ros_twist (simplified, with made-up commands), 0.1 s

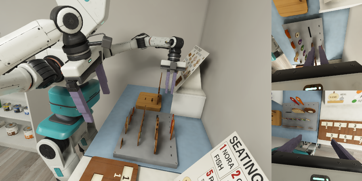R 314 -294 280, 17 25 -95, 3 -97 -25, 128. L 538 112 198, 1 -22 -98, 100 6 0, 18. Base. Camera 529 -724 531, -19 90 -39, 97 24 7

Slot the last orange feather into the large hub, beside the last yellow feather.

right_twist: {linear: {x: 0.000, y: 0.000, z: 0.000}, angular: {x: 0.00, y: 0.00, z: 0.00}}
right_gripper: {position: 0.128}
left_twist: {linear: {x: 0.063, y: -0.200, z: -0.103}, angular: {x: 0.00, y: 0.00, z: 0.00}}
left_gripper: {position: 0.018}
cmd_vel: {linear: {x: 0.000, y: 0.000}, angular: {z: 0.00}}
